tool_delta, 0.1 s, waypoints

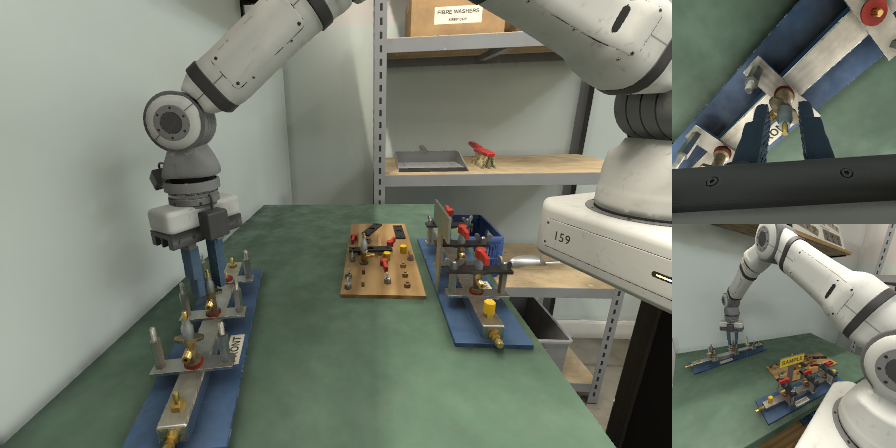R -192 233 457, 0 100 0, 55 0 83, 24. Base. Camera 320, -1 31 95, 100 3 0

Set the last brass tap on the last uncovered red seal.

R499507474500500501501 B499500500
